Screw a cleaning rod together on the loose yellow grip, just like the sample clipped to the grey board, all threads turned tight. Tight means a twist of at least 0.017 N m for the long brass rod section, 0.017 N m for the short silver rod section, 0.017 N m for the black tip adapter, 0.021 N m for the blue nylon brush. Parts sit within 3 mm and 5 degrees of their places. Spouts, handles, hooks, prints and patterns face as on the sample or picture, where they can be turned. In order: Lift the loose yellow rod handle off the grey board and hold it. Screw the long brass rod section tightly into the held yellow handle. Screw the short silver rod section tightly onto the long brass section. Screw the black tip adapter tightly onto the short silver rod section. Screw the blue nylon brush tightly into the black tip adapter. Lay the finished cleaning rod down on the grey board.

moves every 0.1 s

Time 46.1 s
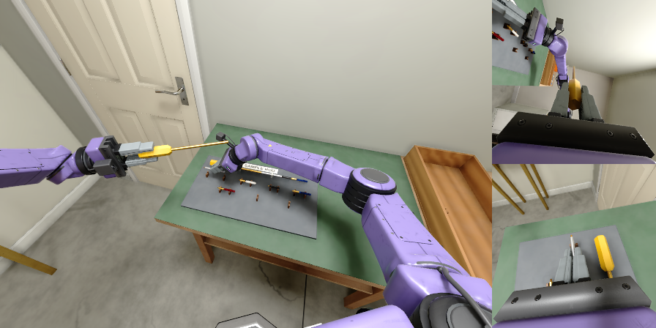C547 R468642378432571518525500597006e571594317 L443585340598500521498400507022e400531264 E488547

R527436484503495499500
R539434477505491499500 L501499499499500500500
R545435473507487499500
R549437471507484499500
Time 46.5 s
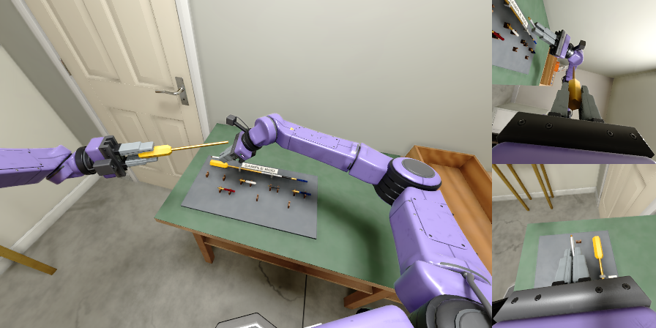C547 R481620371431570515515493599006e586584315 L443585340598500521499400508022e400531264 E488547

R549438470508483499500
R549437470508483499500
R548438471509483499500
R545440472508483500500
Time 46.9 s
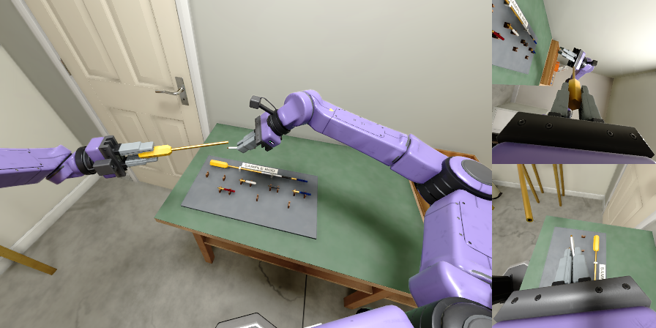C547 R498599361429570510496483598006e602576308 L443585340598500521499400508022e400531264 E488547

R538446473508483501500
R519458477507485501500e513491489
R499472482505489501500e501496499
R486486488503493500500
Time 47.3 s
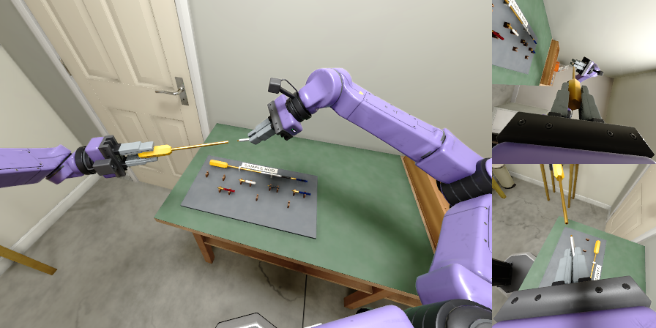C547 R503586354427568504481475595006e608571303 L443584340598500521499400508022e400531264 E488547

R484494493
R490498497
hold
hold
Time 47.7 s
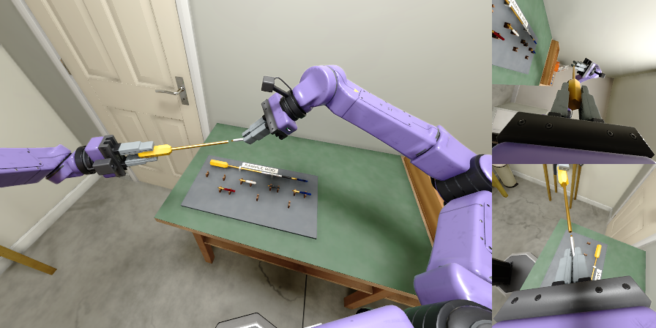C547 R500585353427569503479474594006e606571305 L443584340598500521499400508022e400531264 E488547

hold
hold
hold
R497500499
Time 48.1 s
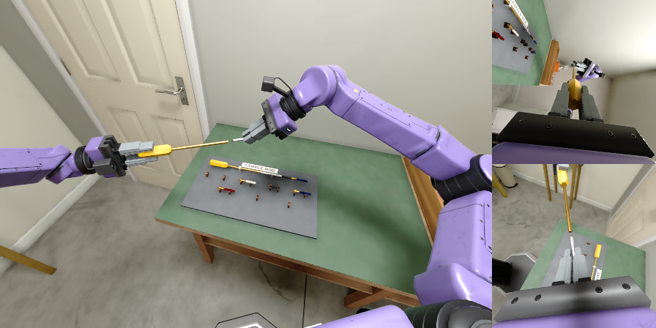C547 R500585353427569503480474594006e606571305 L443584340598500521499400508022e400531264 E488547

R496501498
R494501497
R493500498
R493500498
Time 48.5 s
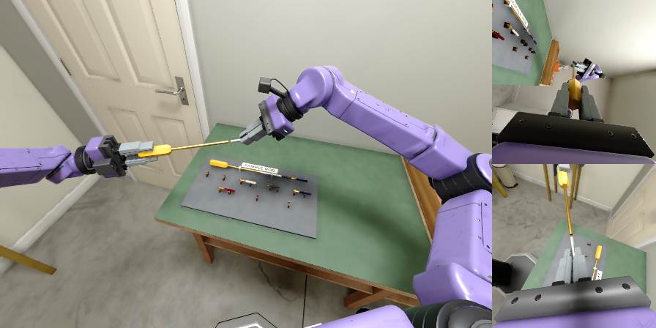C547 R498585352427568503480474594006e605571305 L443584340598500521499400508022e400531264 E488547

R494500499
R496500499
hold
hold
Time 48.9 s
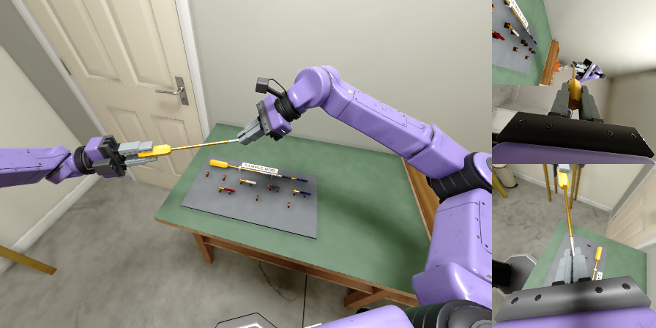C547 R497585352427568503479474594006e604571306 L443584340598500522499400508022e400531264 E488547

R499500499496500499500 L501499500525500505500
R499500499491500498500 L501499500549500510500e501499501
R499500499487500497500 L501500500568500514500
R499500499485500497500 L501500500573500515500e505498503
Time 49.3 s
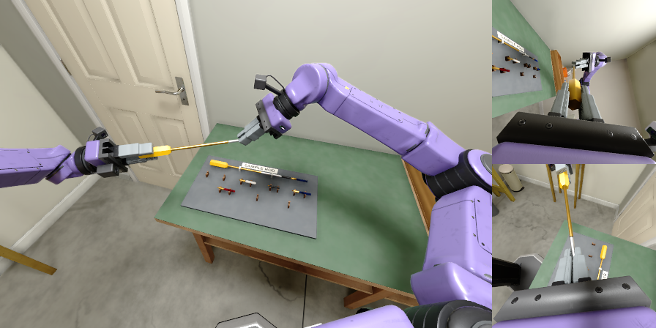C547 R497585352429570496479484597006e603570307 L443585340598500521510411456022e400531264 E488547

R499500500485500497500 L501500500575500516500
R499499499485500497500 L501500500575500517500e507497503
R500499499485500497500 L501500500576500517500
R499499499485500497500 L501500500575500517500e508497503
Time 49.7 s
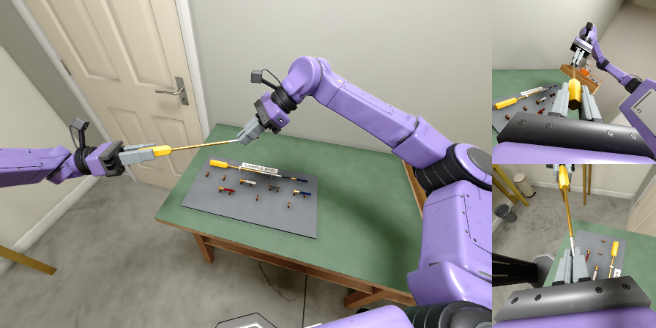C547 R497585352432571484479502598006e598569310 L443584340598499521520480404022e401531265 E488547

R499499499484500497500 L501500500575499517500
R499499499485499497500 L501500500575499517500e510495504
R500499499485500497500 L501500501575499517500
R500499499485500497500 L501500501575499517500e511495504
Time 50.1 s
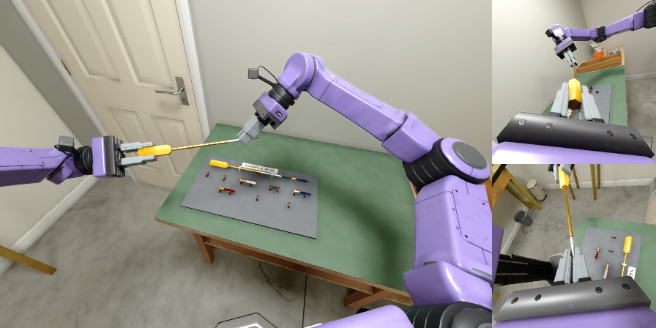C547 R497585352434570471479520596006e594568313 L443584340598499521516564425022e403530266 E488547

R500499499485500497500 L501500501575499516500
R499499499485500497500 L500500501575498516500e512496504
R499499499485500497500 L500500501575498516500
R499500498484500497500 L500500501575498516500e512495504
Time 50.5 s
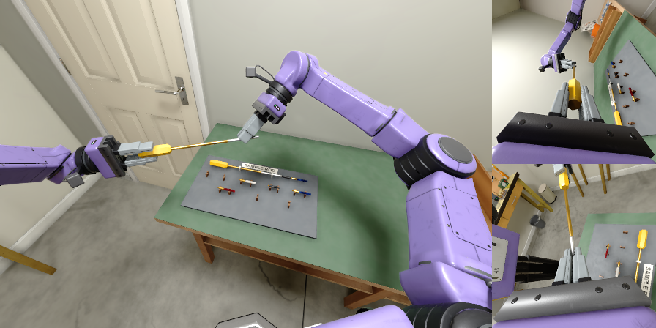C547 R497585352437566459481537591006e589568315 L443584340598499520500600503022e406530268 E488547

R500500498484499497500 L501499501575498516500
R500500498485500497500 L501499501575498516500e513496505
R499500499485500497500 L500499501575498516500
R499500499485500497500 L500499501575498515500e514497505
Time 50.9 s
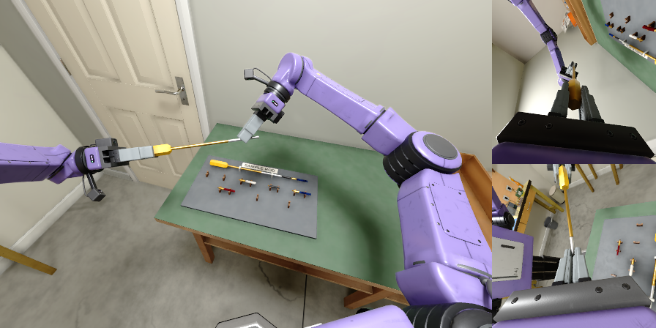C547 R497585352439560448482553583006e584567317 L443585340598500521483560578022e410529269 E488547

R499500499485500497500 L500499501575499515500
R500500499485500497500 L501499501575499515500e515498506
R500500499485500497500 L501499501575499515500
R500500499485500497500 L501499500575499515500e515499507
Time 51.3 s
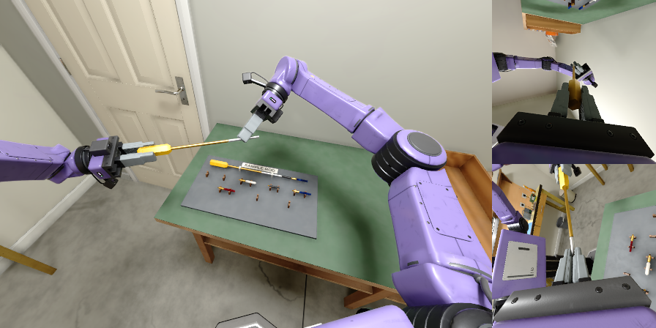C547 R497584352441552438484568572006e579568318 L443584340598500521480476595022e414528271 E488547

R499501499485500497500 L501499500575499515500
R499500499485500497500 L500499500574500515500e516500507
R499500499487500497500 L501499500565500513500
R500500499489500497500 L501499500556500511500
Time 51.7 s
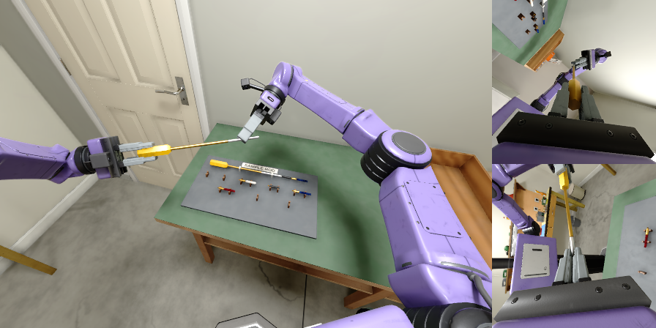C547 R497584352443543430487579560006e574569319 L443584340598500522490412546022e419528273 E488547

R500500500491500498500 L501500500548500509500e520503509
R500500500493500498500 L501500500536500507500e526504512
R500501500496500499500 L501500500521500504500
hold
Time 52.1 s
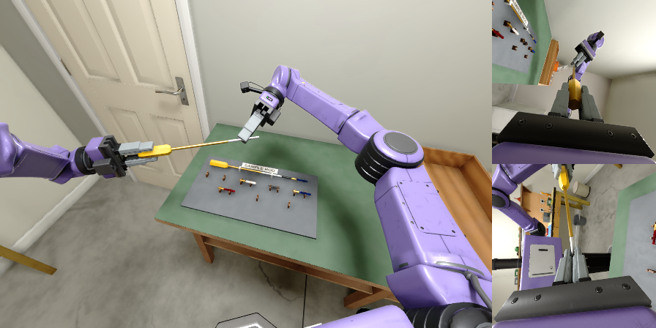C547 R497585352444539427488584553006e571569320 L443585340598500522498400509022e426529277 E488547

hold
R499499499
L500499499
R499500499500500500520
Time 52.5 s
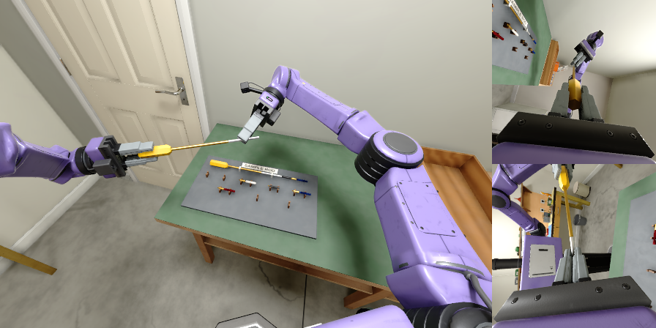C547 R497585352444539427488584553006e571570320 L443585340598500522498400508022e426529277 E488547

hold
hold
hold
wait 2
R501500500502502502500 L500500500476500494500
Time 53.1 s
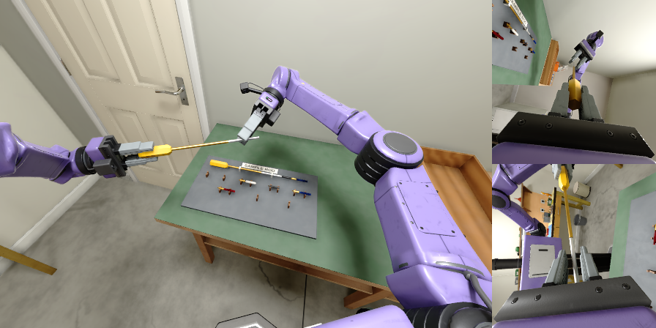C547 R497585351444539427488584553026e571570320 L443585340598500522498400508022e426529277 E488547

R501500500504504504500 L500500500452500489500e489498495
R502500500508508508500 L500499499433500485500
R503499500513512512500 L500499499427500484500e485497492
R504499501518515518500 L500499499426500484500
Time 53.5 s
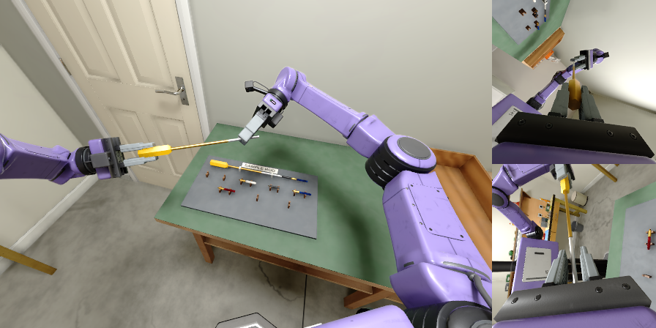C547 R497585351436540434486578561026e580572318 L443585340598500522485427566022e422528275 E488547

R504498501522517522500 L501499499426500484500e485499493
R504498501526517526500 L500499500426500484500
R503498501528517529500 L500500500425500483500e485500494
R503499501529514531500 L499499500425500483500
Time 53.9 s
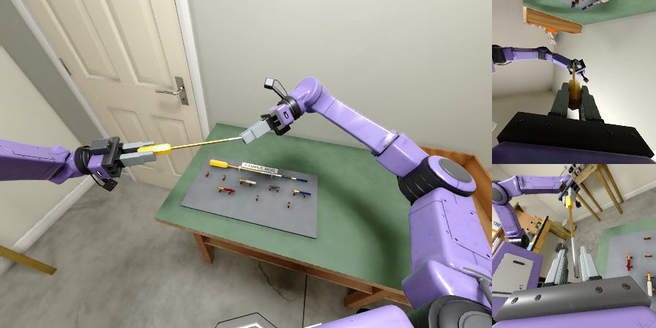C547 R498585352415533459481553583026e598580310 L443584340598500522478507597022e416528272 E488547

R502499501529511531500 L500500500425500483500e486501494
R502500501529508530500 L500500500426500483500
R501500501529505528500 L500500500426500483500e488501495
R501500501530502523500 L500499500426500483500
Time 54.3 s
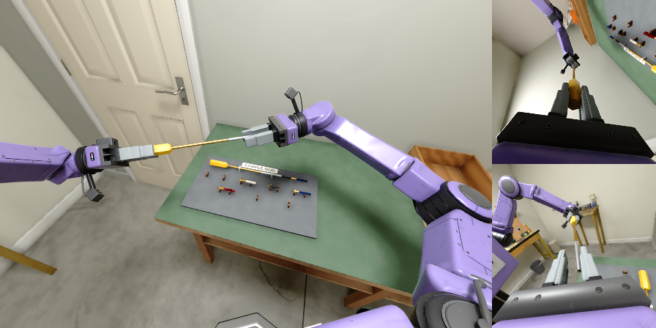C547 R499584352403511477478515597026e607589302 L443584340598500522487582555022e412528270 E488547

R500499501532500519500 L500499499426501483500e490501495
R500500500533500514500 L499500500425500483500
R500500500534500510500 L499500499425500483500e490502495
R500500500534500508500 L499499500425500483500
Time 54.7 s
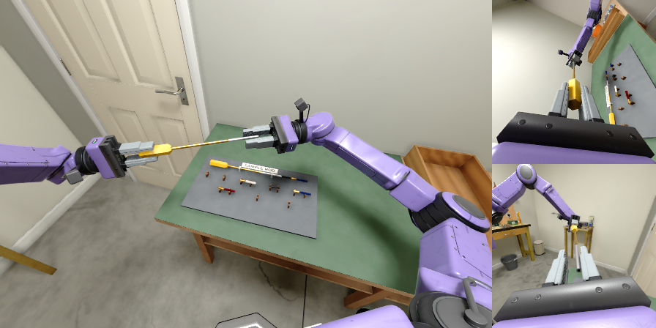C547 R499585352402500479480474594026e607595300 L443585340598500522506596472022e408529268 E488547

R500499499534500507500 L500499499426500483500e492502496
R500500499534499507500 L500499500426500483500
R500500500534500507500 L500500500425500483500e493502497
R500500500534500507500 L500499500425500483500
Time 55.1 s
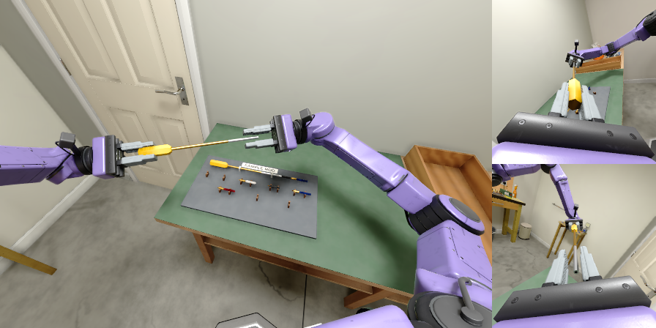C547 R499584352402500479483437576026e606597300 L443584340598500522520538410022e405529267 E488547

R500500500535500507500 L500500500425500483500e494502497
R500500499535500507500 L500500500426500483500
R499500499534500507500 L500500499426500483500e495502497
R500499500531500507500 L500499500425500484500
